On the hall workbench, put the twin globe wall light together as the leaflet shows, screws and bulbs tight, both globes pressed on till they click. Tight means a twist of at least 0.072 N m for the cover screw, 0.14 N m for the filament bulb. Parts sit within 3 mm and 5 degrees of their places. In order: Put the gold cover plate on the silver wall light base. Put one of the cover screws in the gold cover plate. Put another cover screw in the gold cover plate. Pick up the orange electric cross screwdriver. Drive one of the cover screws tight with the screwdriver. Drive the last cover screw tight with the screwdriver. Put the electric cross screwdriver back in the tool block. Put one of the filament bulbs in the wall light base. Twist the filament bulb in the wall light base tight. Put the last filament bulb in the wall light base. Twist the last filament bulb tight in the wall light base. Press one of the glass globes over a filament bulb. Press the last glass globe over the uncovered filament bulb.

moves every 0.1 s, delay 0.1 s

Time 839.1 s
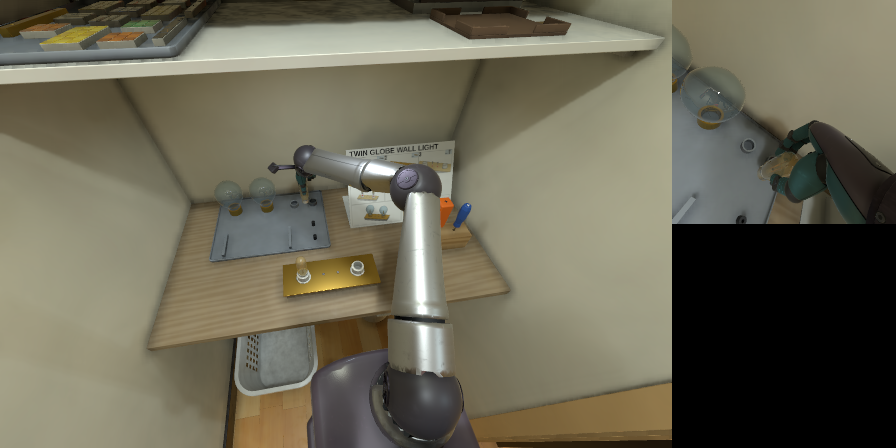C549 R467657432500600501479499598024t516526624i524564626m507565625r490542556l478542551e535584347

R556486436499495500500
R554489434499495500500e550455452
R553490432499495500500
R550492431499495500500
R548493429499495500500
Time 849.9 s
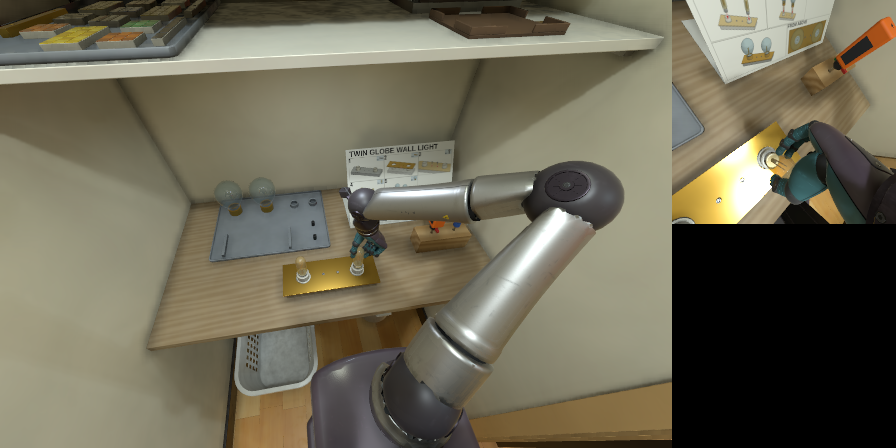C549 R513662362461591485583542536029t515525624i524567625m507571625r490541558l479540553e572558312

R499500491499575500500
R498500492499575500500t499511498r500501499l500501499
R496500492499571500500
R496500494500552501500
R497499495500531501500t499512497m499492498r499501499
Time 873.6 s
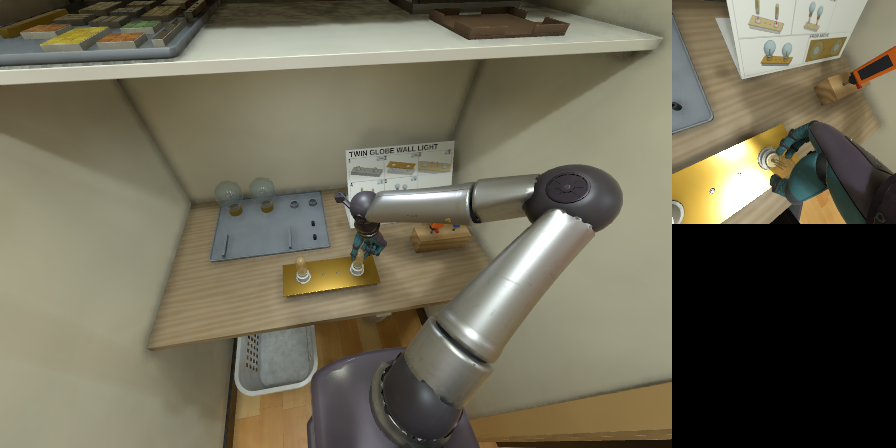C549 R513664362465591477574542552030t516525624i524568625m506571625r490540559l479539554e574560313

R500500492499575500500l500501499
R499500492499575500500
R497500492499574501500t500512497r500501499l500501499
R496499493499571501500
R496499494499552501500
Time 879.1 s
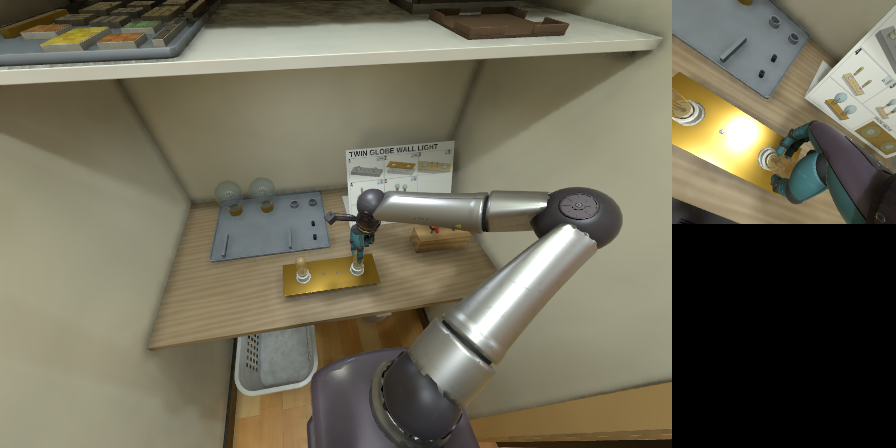C549 R512665362499591458500542591029t515525624i524568625m507571625r490540563l479539557e585571314

R506500496499577500500t503528490i498485496m499483494r500500497l500500498
R506500495499577500500r500500497l500500498
R505500494499577500500l500501498
R503500494499563500500r500501497l500501498
R502499495499541500500
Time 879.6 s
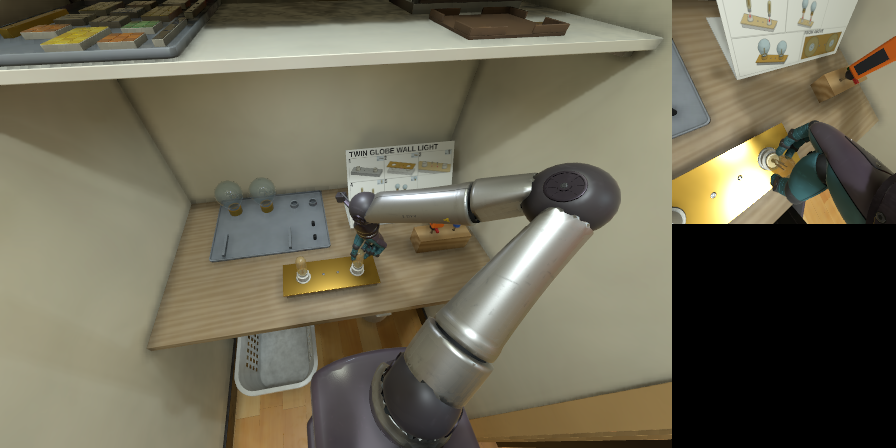C549 R513665362464591480577541548028t515526624i525567625m506571625r490540559l479540554e574560313

Rl500501498
hold
Rr500501499
hold
hold
R501500497499505501500r499501499
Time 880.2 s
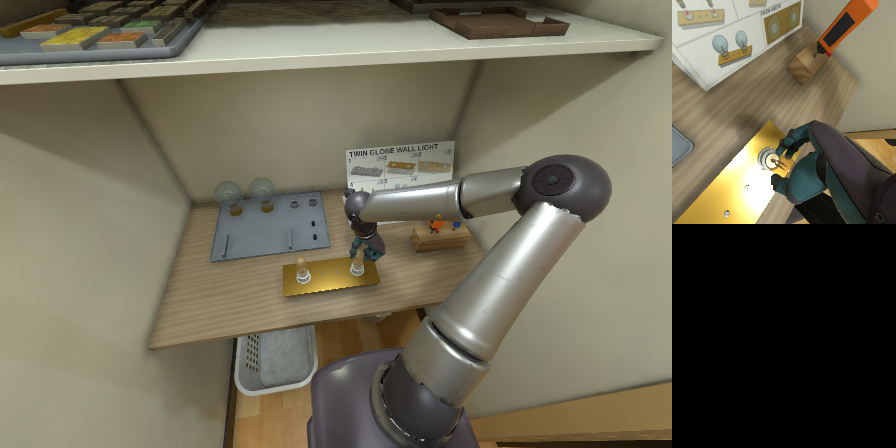C549 R513665362461591490588540526028t515526624i525567625m506571625r490542557l478541551e570557314

R501500497499512502500
R501500496499519502500
R500500496499524502500
R500500495499526501500
R500500495499527501500
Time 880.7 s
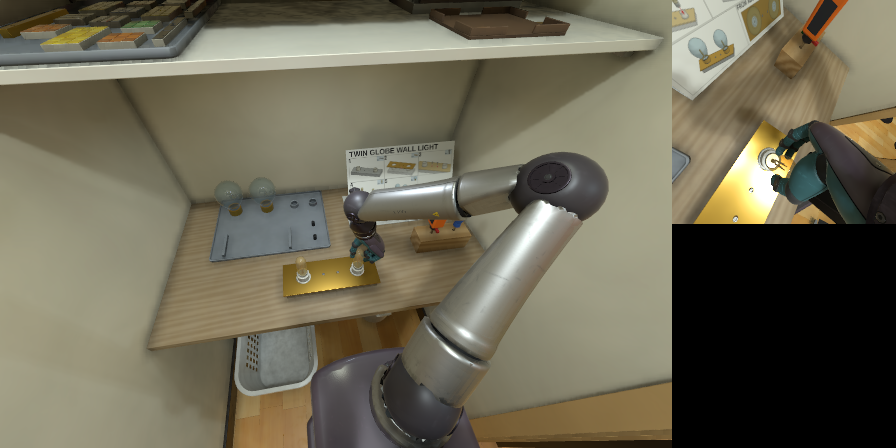C549 R513665362459591498591541509028t514526624i525567625m506570625r490542556l478541551e568557314

R500500495499527502500
R500499495499527502500
R499499494499527502500t507528490r500501500
R499499495499527502500
R499499495499527502500t509529491
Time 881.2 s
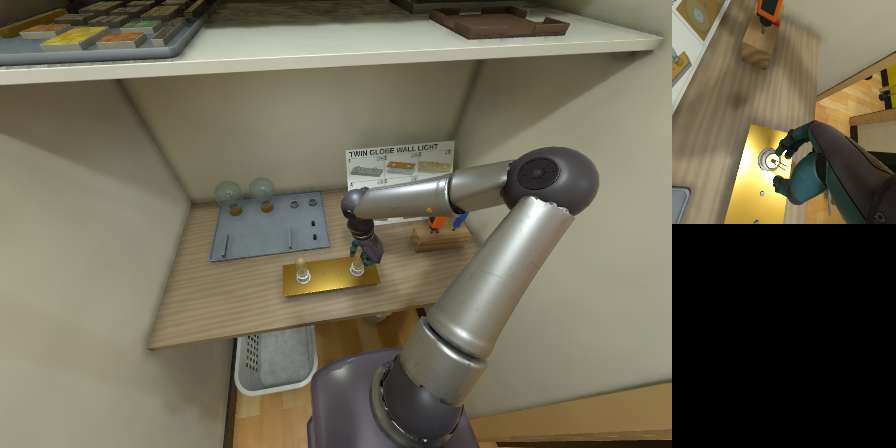C549 R513665362461591512588540477027t511526624i525566625m506571625r490543556l478541551e565555315

R498500495499527502500
R498500495500524502500t511529491
R498500496500519502500
R498500497500514502500t513529490
R499500497499511503500
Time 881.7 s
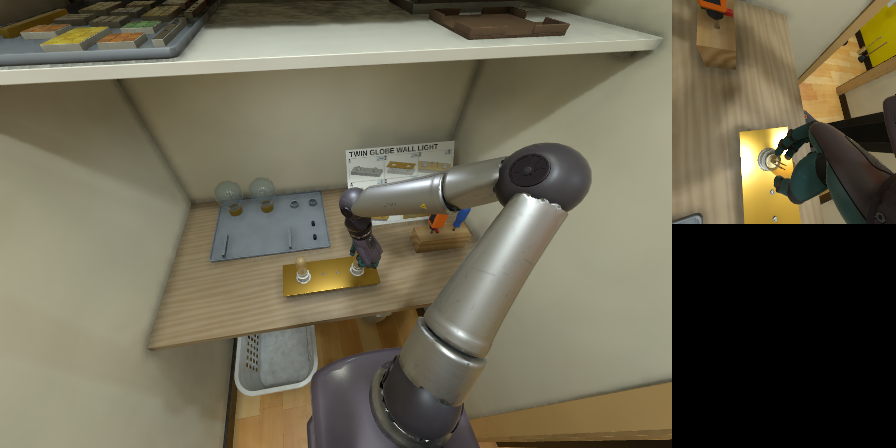C549 R513665361467591524577541451026t509526624i526565625m506570625r490543556l478541551e562554316

R500499499500499500500t515529490i495487495
hold
Rt517529490
hold
hold
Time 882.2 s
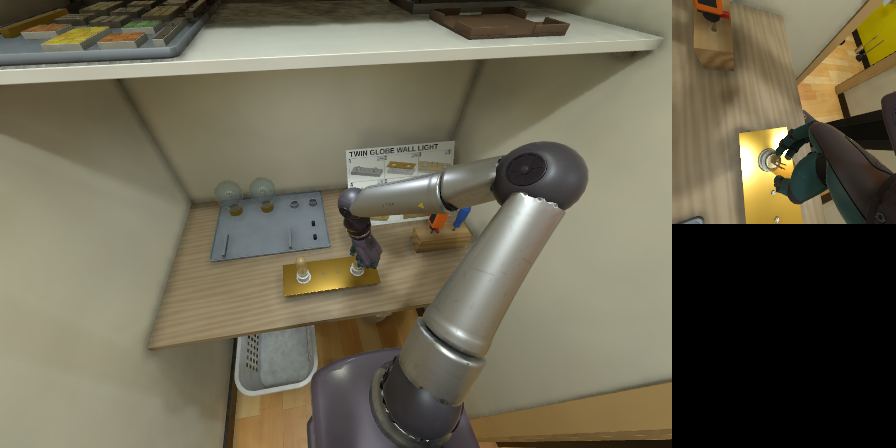C549 R514665362469592524578539451026t510526624i525566625m505570625r490543556l478541551e561554316

Rt513522494i497489497m500488496
Rt505508499i499496499m500496499
R501498499t500499500i500501500m500501500
Rt500497500i500503500m500503500
R500497499t500496500i500505500m500506500
Rt504485500i500516500m500514500r500498503l500499502
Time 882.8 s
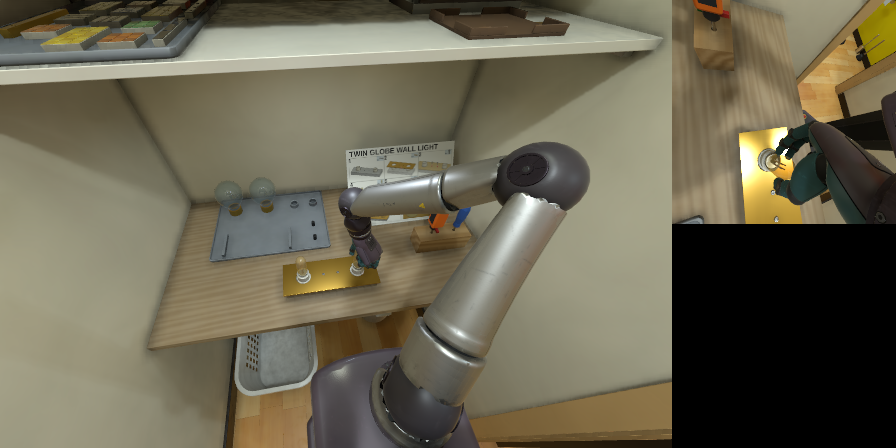C549 R514665362468592524577540451032t509523624i525568625m505571625r490543556l478541551e561554316

Rt505485500i499515500m501510500r500497504l501498505
Rt505491500i498509500r500498506l500499504
Rt503499500
Rl500500502
Rr500500502
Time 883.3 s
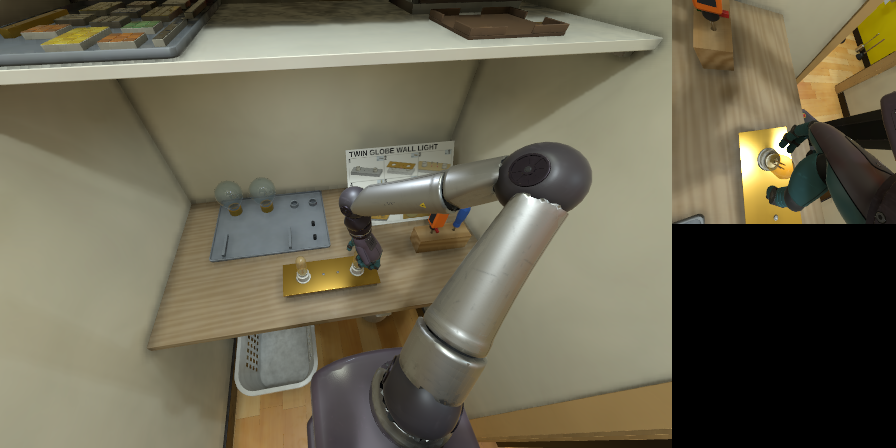C549 R513664362467591524577540450057t515511624i524582625m506582625r490540562l478540556e562554316

Rr500500502
R501497499r500500502l501500502
R501487499r500500502
R500475499r500500502
R500463499l500500501
R500458499500499500500
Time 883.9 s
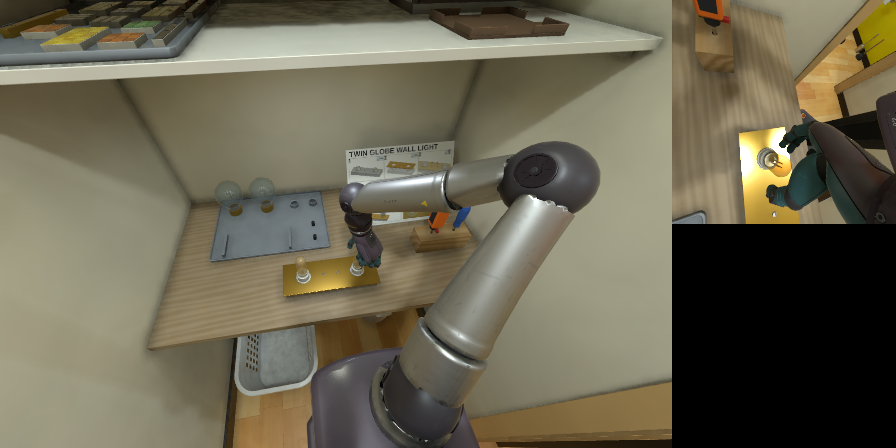C549 R513660362467591524577541450056t515511624i524582625m506582625r490540566l479540559e562552314

R499464500498496498500
R497475501496493494500
R493487504494487489500
R488494508492481484500
R483497510491477480500
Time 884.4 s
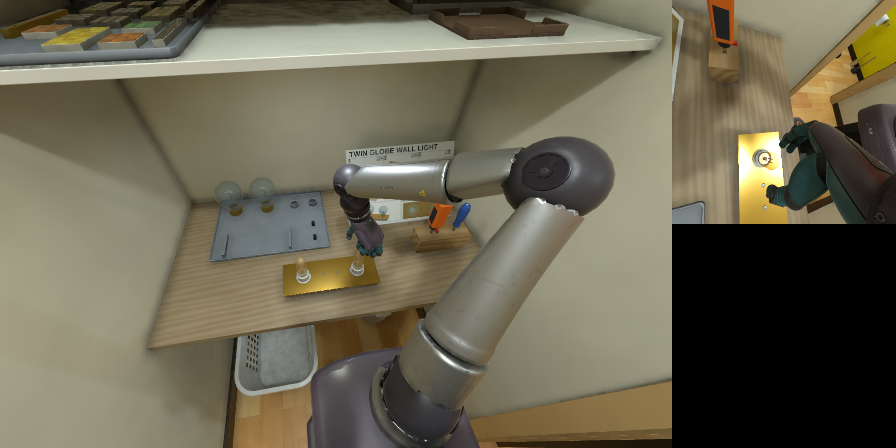C549 R512649362472594518583533456056t515511624i524582625m506582625r490540566l478539559e559548310

R480498512491474477500
R477496513493473475500
R475494513494472474500
R474491512496472473500
R474489512498472473500e442506516
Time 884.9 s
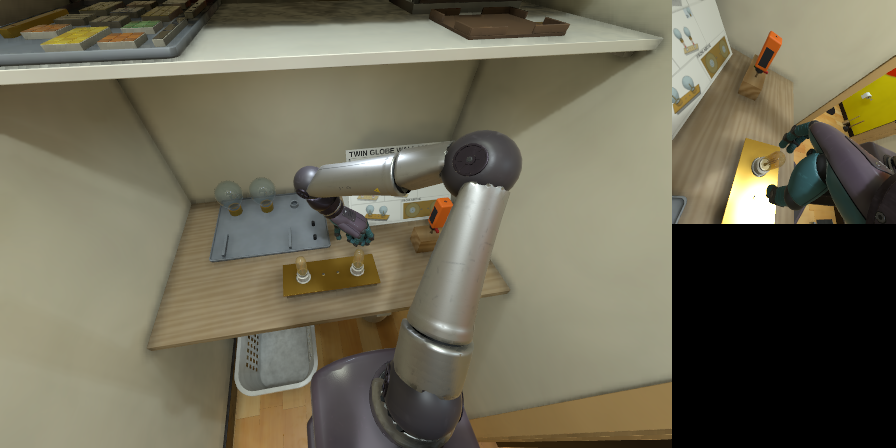C549 R506648367499600501599501487056t515511624i524582625m506582625r490540566l478539559e546554324

R474487511501472473500e435496501
R474483511503472473500e432489489
R475479510505472474500e436487482
R476477509506472474500e445489480
R480477507508473476500e456491480
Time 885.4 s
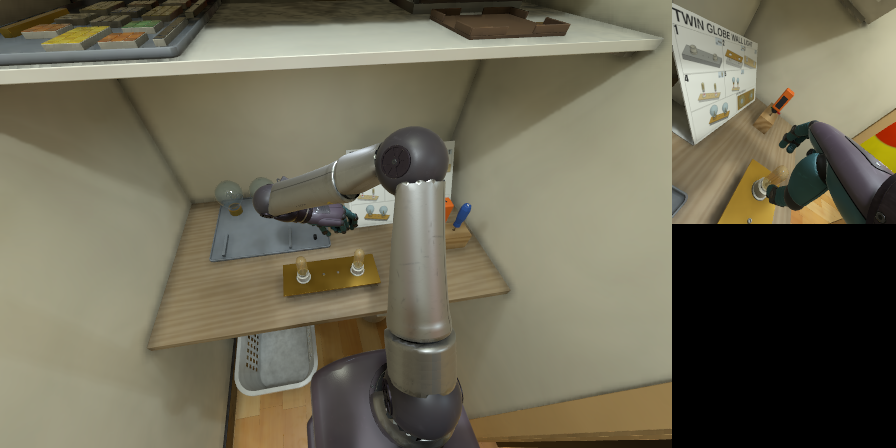C549 R497642372533594509591465523056t515511624i524582625m506582625r490540566l478539559e522554326

R483479505509475478500e463491479
R489483503508480483500e473493482
R493489501507485488500
R497494500504491493500
hold
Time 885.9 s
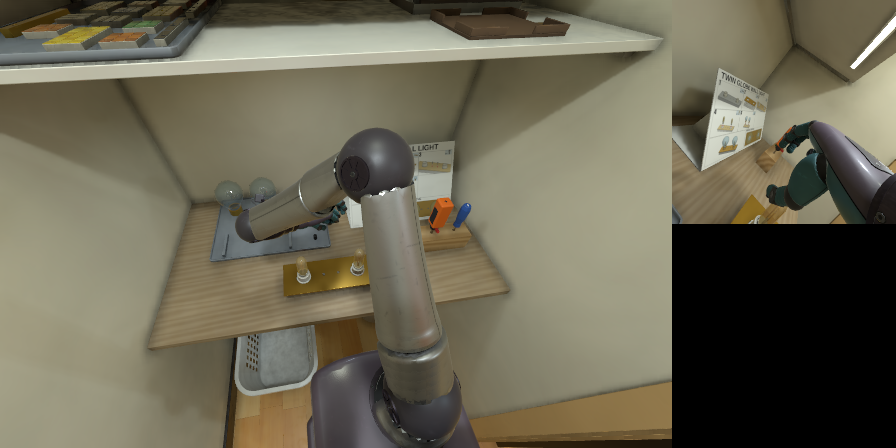C549 R492635375551581531569441542056t515511624i524582625m506582625r490540566l478539559e508550318

hold
hold
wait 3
R503499498
hold
hold
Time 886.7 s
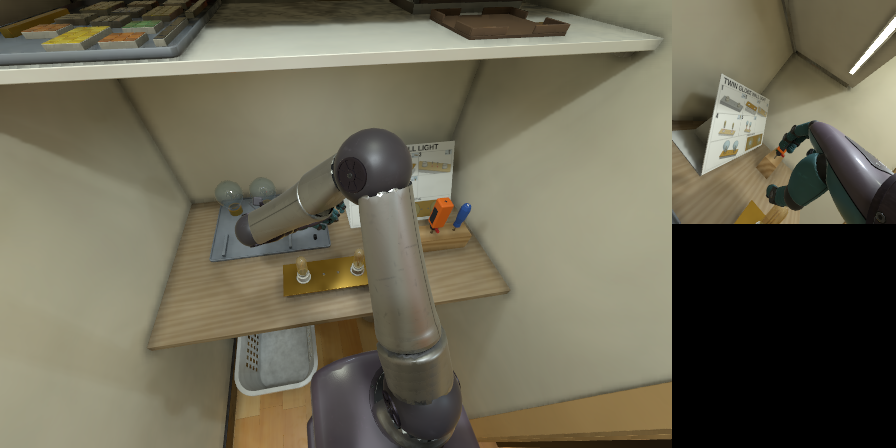C549 R492634375551580532567440543056t515511624i524582625m506582625r490540566l478539559e507550317

hold
hold
B499503500
B497511500
B495523500
B492535500
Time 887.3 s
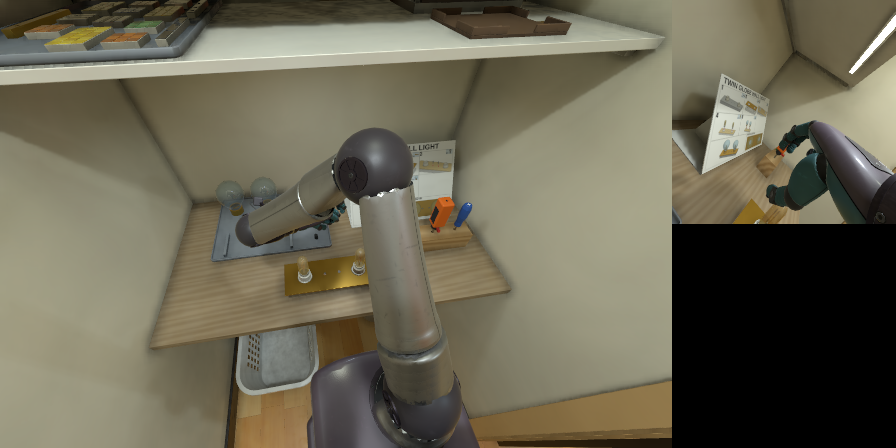C549 R492635374551580532567440543056t515511624i524582625m506582625r490540566l478539559e507550317

B489546500
B486555499
B485561499
R500500499 B484565500
B484566500
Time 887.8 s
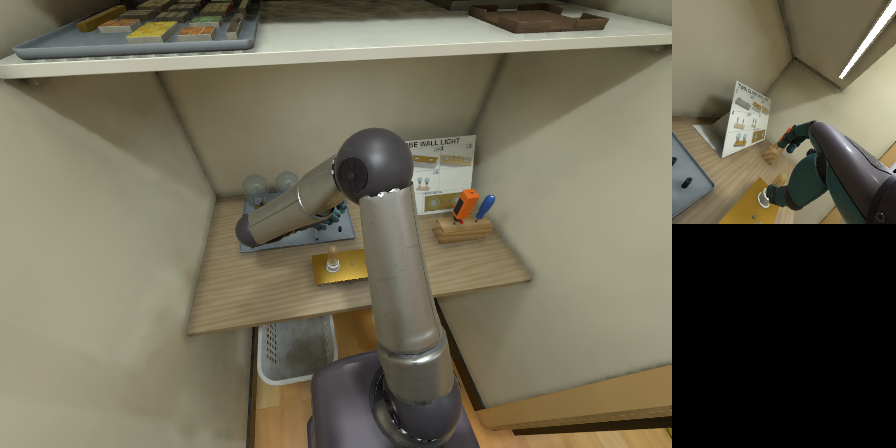C549 R492634374551580532567440543056t515511624i524582625m506582625r490540566l478539559e510550319

B484564500
B485560499
B486555500
B489547500
B491536500
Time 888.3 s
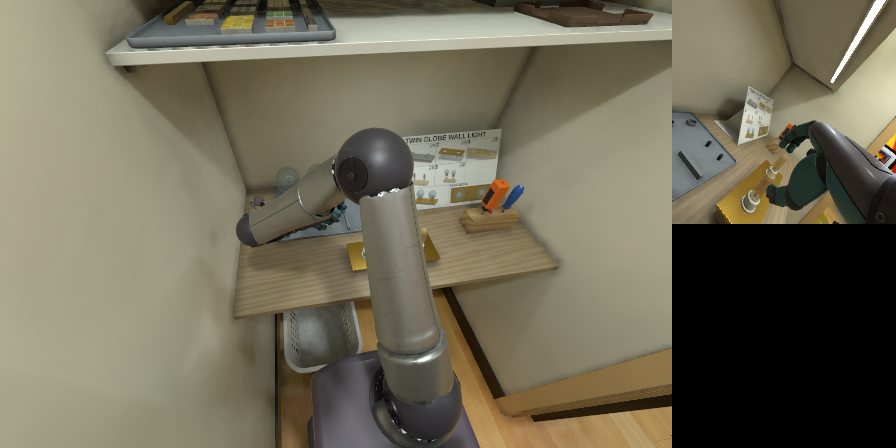C549 R492635375551580532567440543056t515511624i524582625m506582625r490540566l478539559e510550319

B494524500
B497512500
hold
hold
hold
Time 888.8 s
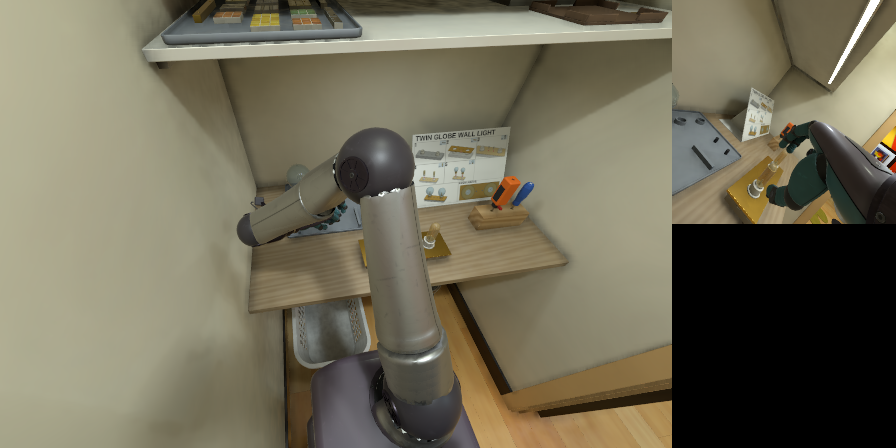C549 R493635375551580532567440543056t515511624i524582625m506582625r490540566l478539559e508550317

hold
hold
R501499499t500497501i500504500m500501501
Rt500484500i500519497m500511499r500499506l501499503
Rt499469494i499535490m499528494r498514535l501500519
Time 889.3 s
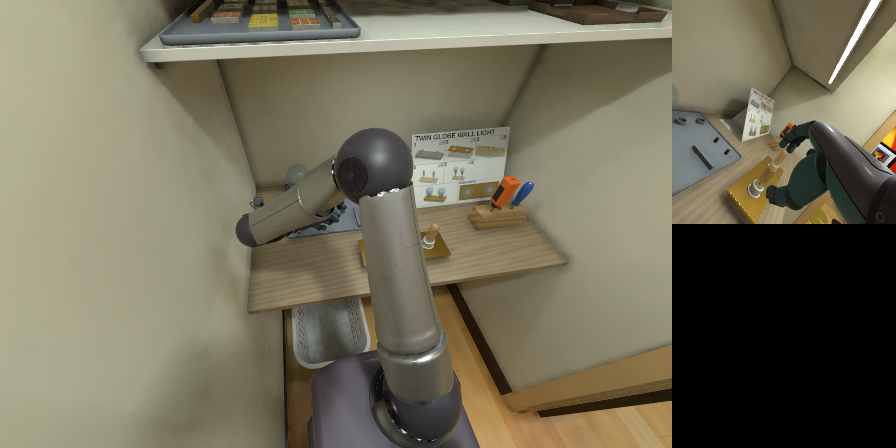C549 R492635374551580532567440543060t515509625i524585625m506583625r490540566l478539559e507550317

Rt500461485i498536486m498538488r494554548l496527543
Rt501468482i498528485m498534486r496586530l490568535
Rt498483488i498515490m499519490r499571506l489583503
Rt500494494i499507495m499510493r503536492l495555485
Rt500498498r502515492l500524482
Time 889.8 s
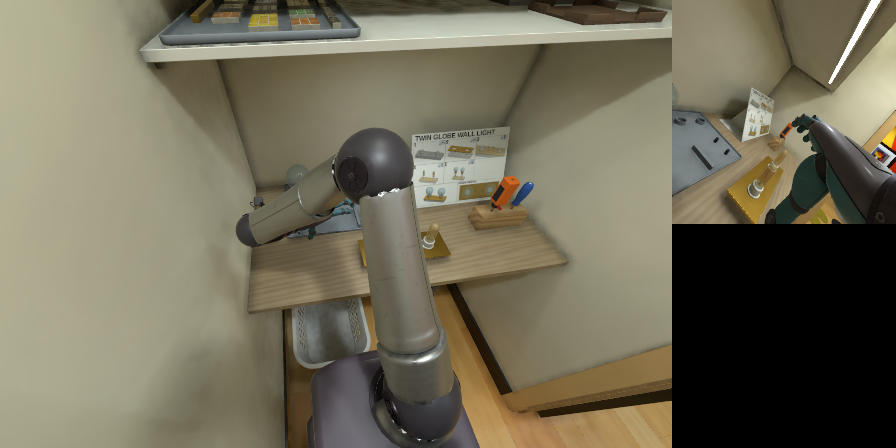C549 R492634375551580532567440543096t514465608i521628608m504627611r486621610l469612596e508550317

Rt501502501i500498502m500498502r501503499l502504497
R500499504500496500500t501504504i500495504m500495504r500498503l502498502
R497498510500491501500t500504504i500495504m500495504
R491501523500485501500t500505504i500495504m500495504r500495504l501497503
R484506537500480500500t500504503i500496504m500496504
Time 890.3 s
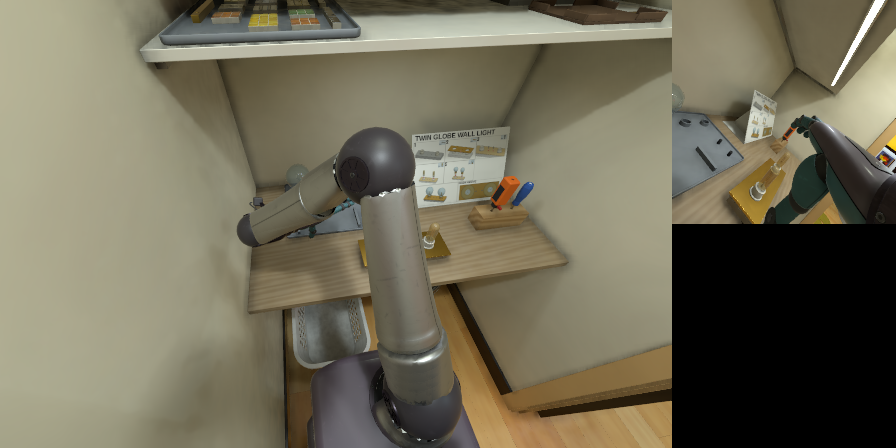C549 R491634376549580534565440546096t515468611i521625611m504625613r488624610l471619590e508550317

R478512552501477500500
R473516564501474500500t500502501i500499500m500501500
R469516572501473501500t500505503i500496502m500497501
R468516575499472501500t500501500i500499500m500499500
R467514577497472502500t500503501i500496502m500497501
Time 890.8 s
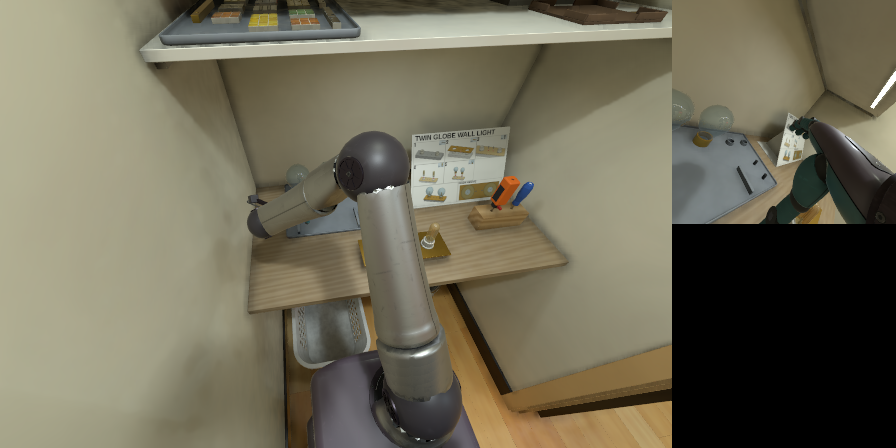C549 R481639399536580547548440564096t515474615i521620615m504621616r488622612l471618591e508553322

R468512579495472503500t500496498i500501500m500501500
R468510580492472505500t500498499
R468508581489472505500
R467506580486472505500
R468505579483472504500
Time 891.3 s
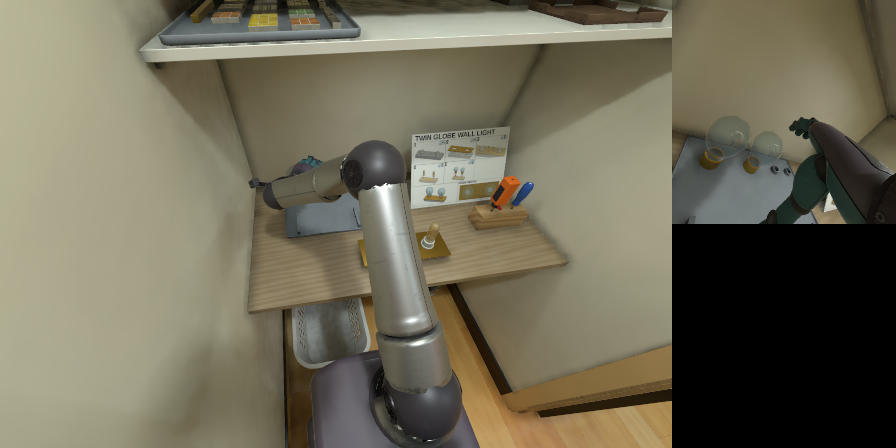C549 R467645429515587548523450583096t515473614i521620615m504621616r488622612l471618591e511562332

R471504573483473504500
R474504565484474503500
R481506552487477503500
R488509537490481502500
R495510523493487501500
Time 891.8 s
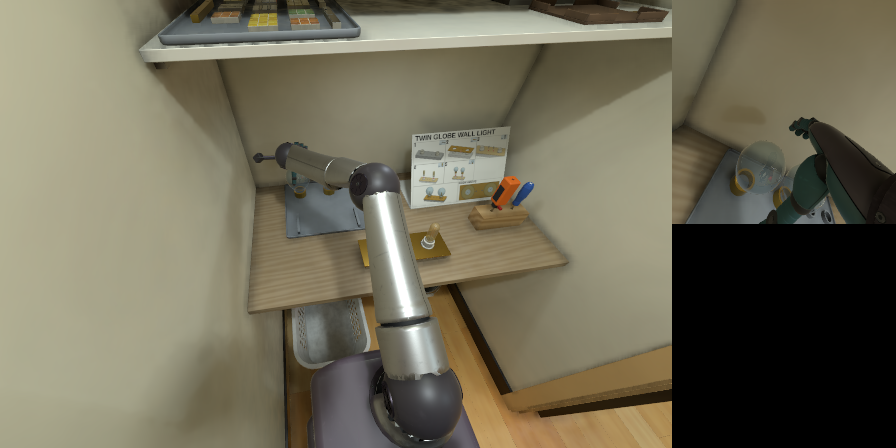C549 R456648454500596529494472596096t515473614i521620615m504621616r488622612l471618591e514582344

R499507511496492501500
hold
hold
R501500500
hold
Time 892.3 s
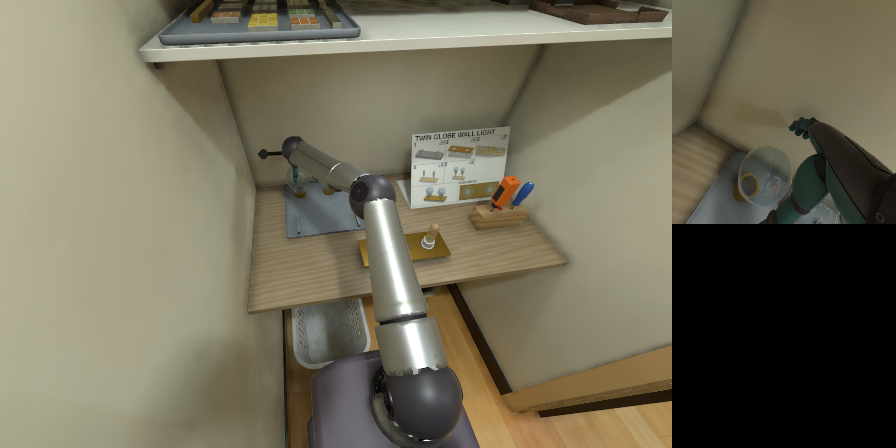C549 R454651458496597524485476596096t515473614i521620615m504621616r488622612l471618591e515592349

hold
hold
hold
R501509501508500501500t500505504i500495504m500495504r500496503l500497503
R501520504515500502500
R501528504519500503500i500494504m500494504r500496503
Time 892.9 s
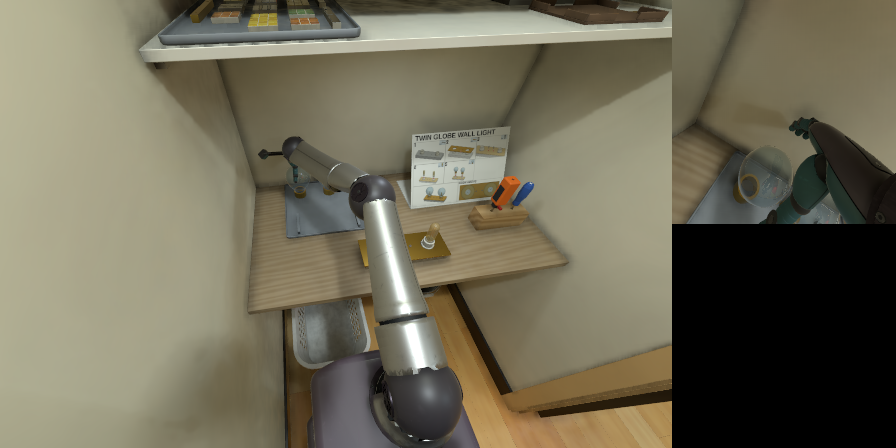C549 R454652459496596527486473595096t515475616i521618617m504619618r488620613l471617593e515591348

R500529504519500503500t500502501i500492504m500494503r500495503l501496503
R500528503518499503500t500502500i500493504m500494503r500495503l500496503e484507500
R500528503517499503500t500501500i500494503m500495503r500496503l500496504
R500528503518499503500t500496497i500495503m500495503r500496503l500494505
R499526504517499504500i500495502m500495502r500496503
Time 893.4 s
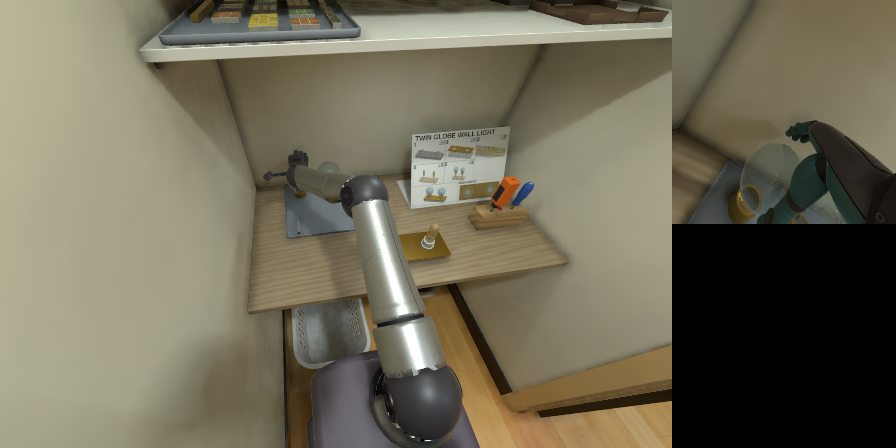C549 R454662462494588548487452587096t515479618i521609622m504611623r488614618l472612597e510592348

R499519503513499503500i500496502m500495502r500495503
Ri500496501m500495500r500494502l500494504
Ri500501500m500494500r500494501
Rm500495500r500495500
Rt500502501i500499500m500499500r500494500l500497502
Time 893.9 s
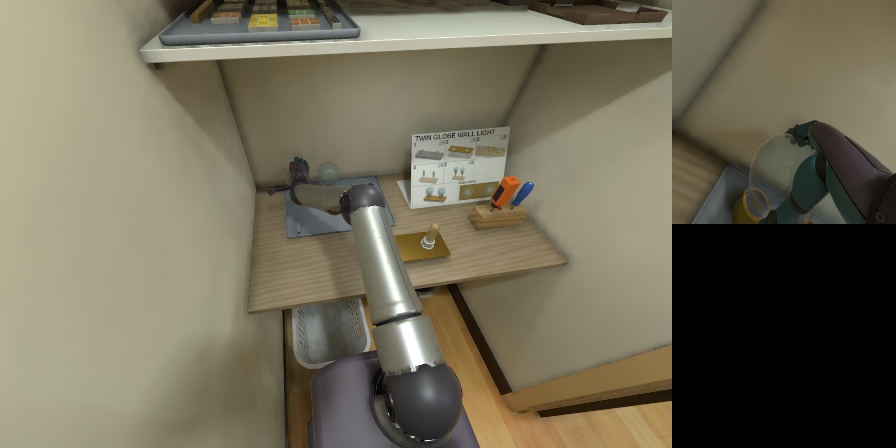C549 R454668464491579561488438578096t515475615i521607623m504603625r488606621l472603603e510599350

Rt500510505i500492503m500496501
Rt500519507i500487504m500493501
R501501498t501525507i499484504m500491501r500495501
Ri499484504m500491501
Ri499487503r500495501
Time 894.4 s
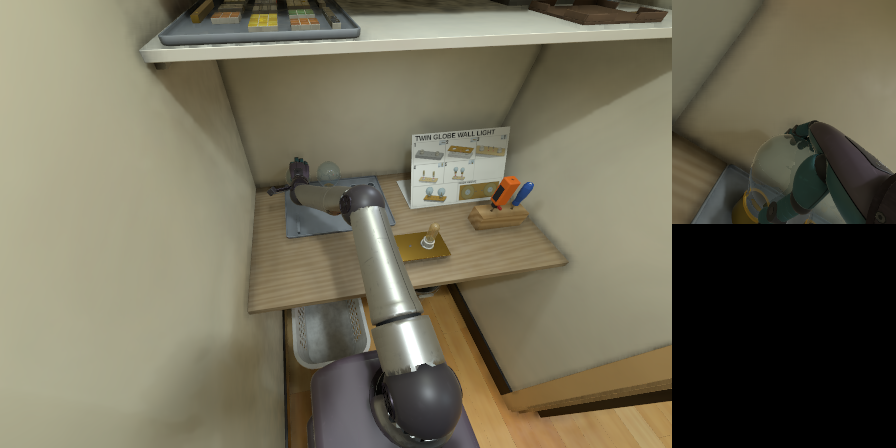C549 R454668464490578561488438577096t516486620i521604625m504602625r488600621l472600605e510600350

Rm500490501r500494501
Rt500515504
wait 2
R500491499
R500481499t498515502r501495501
R502471496501501501500
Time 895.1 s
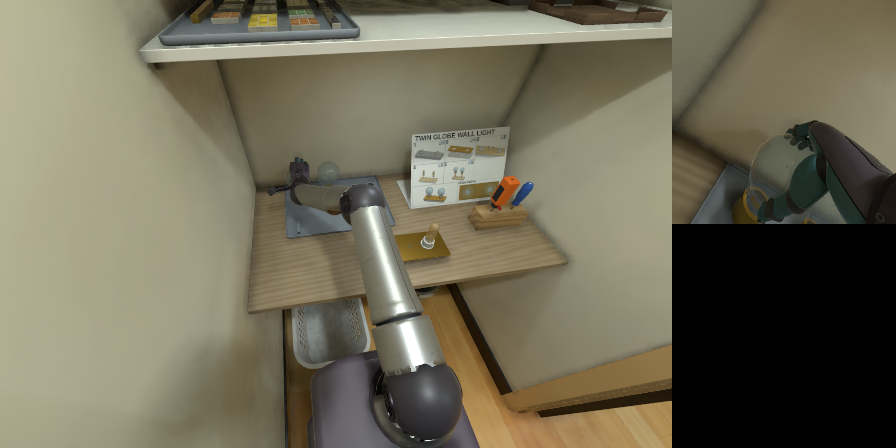C549 R454668464491579561487439578096t517487622i521604624m503602626r487600622l472600605e510599350

R505464492501502501500t495514501i499487503
R513466482501503501500
R522470472500504500500t494513501m501489500r502494501
R535474458500505500500
R546476448500505500500e536446479
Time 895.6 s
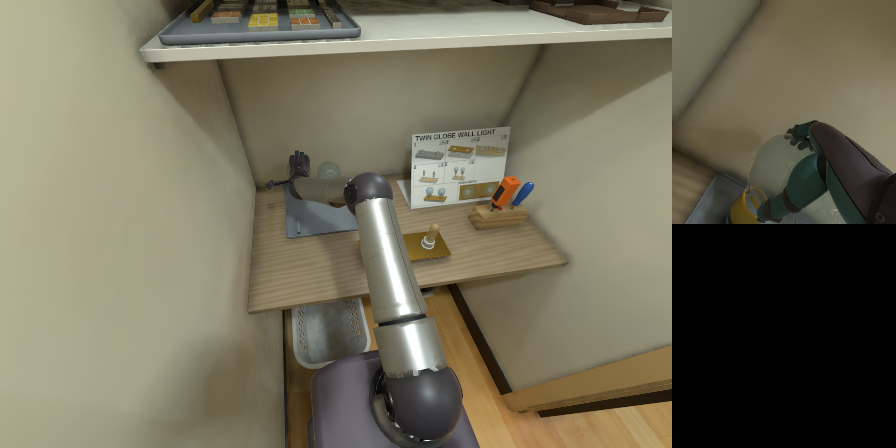C549 R456657459492579561490438578096t517487622i521604624m503601626r487600622l472600605e513588347

R555479440500505500500t494513501e541446475
R561481437500505500500e542448471
R566483438500506500500e540451468
R568484439499506500500
R571485442499506500500
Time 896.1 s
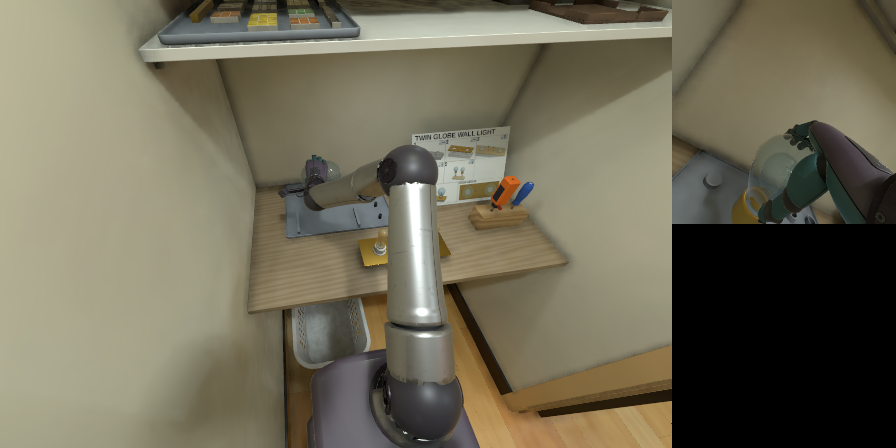C549 R476649438496578562495437578096t516487622i522603625m504601625r488600622l472600605e528567337

R573485444499505499500
R575485447499505499500
R577485449500506499500t495512502m501490501
R578484452500506500500e530469452
R579484454500506500500
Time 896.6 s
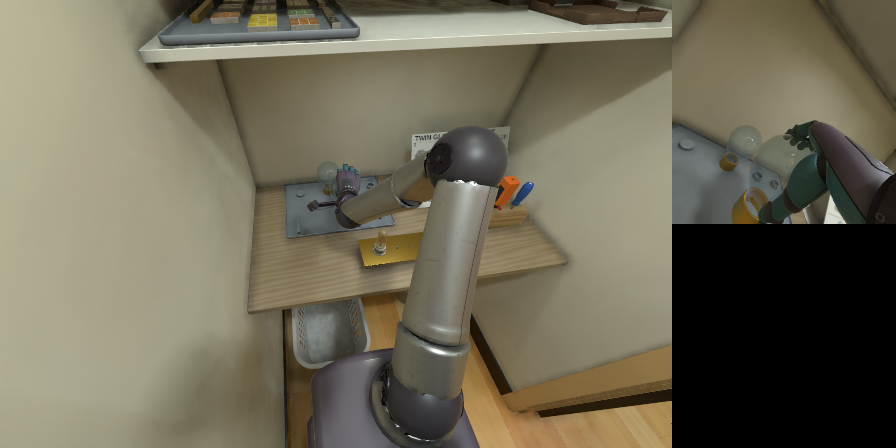C549 R506643416501578562501438578096t514485621i522602625m504600626r488599622l472600605e543549318

R581483457499505500500
R582482460499505500500t498514502i498491502m501493500
R583482463499506500500
R583482466500506500500
R584482469500506500500
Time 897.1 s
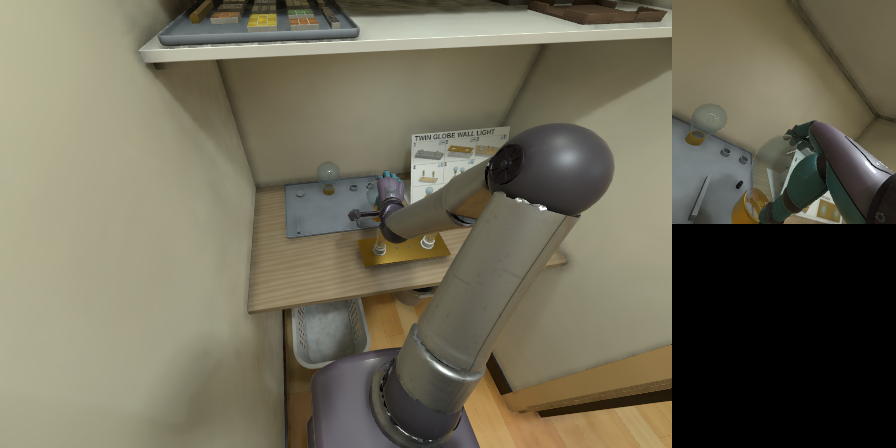C549 R534637402505578562506438578096t514486622i522602625m504600626r488599622l472600605e550541302

R584482472500506500500
R579483477499506500500e511493465
R571486481499506500500t498512502m500491501
R556492487499505500500
R541497491500504499500
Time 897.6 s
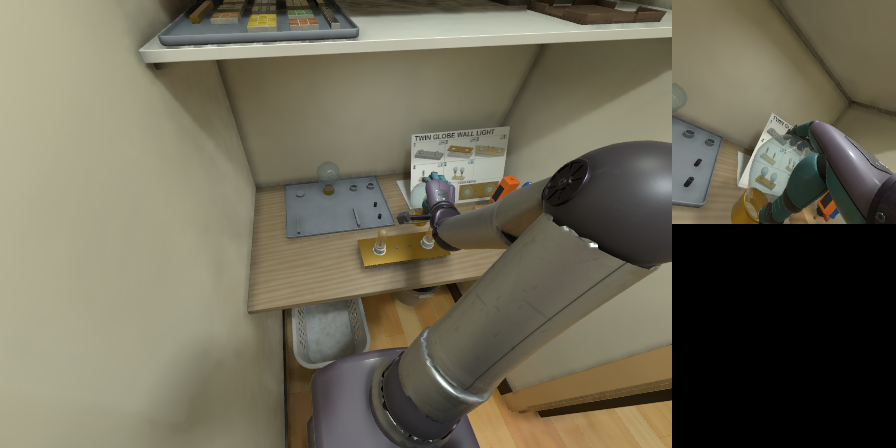C549 R565631392509579561512438578096t514486621i521602625m504600626r488599622l472600605e554537287

R524500495500503499500
hold
hold
hold
hold
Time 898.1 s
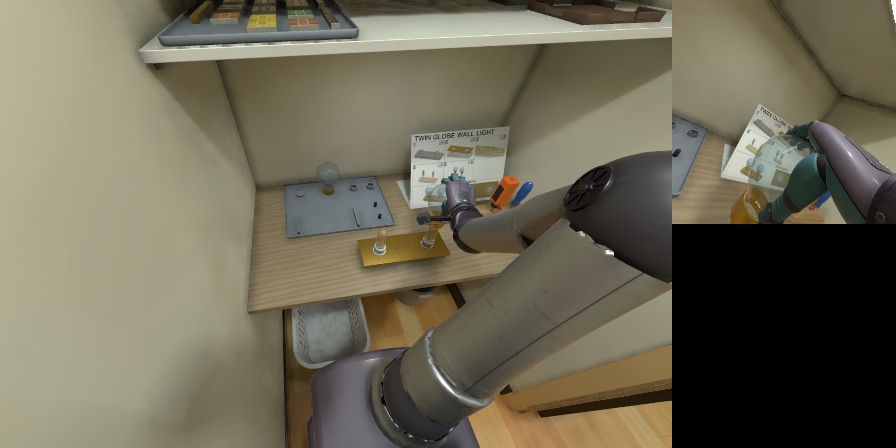C549 R576631390512579561515438577096t515485621i521602625m504600626r488598622l472600605e556537285

hold
hold
hold
R498498499
Rt499512502r500495501
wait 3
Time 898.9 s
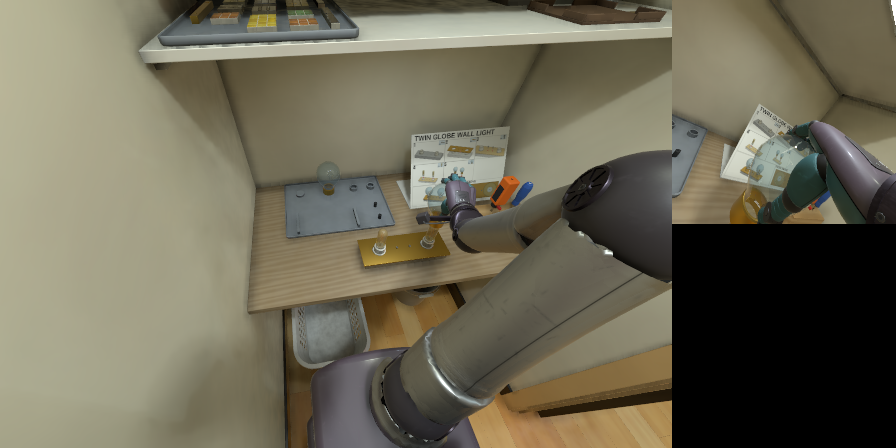C549 R576630390512579561515438577096t516485621i521602625m504600626r487598622l472600605e556537285

R501510500
R502521501
R502535502
R501542501t496512501i499490502r502496500
R500546500
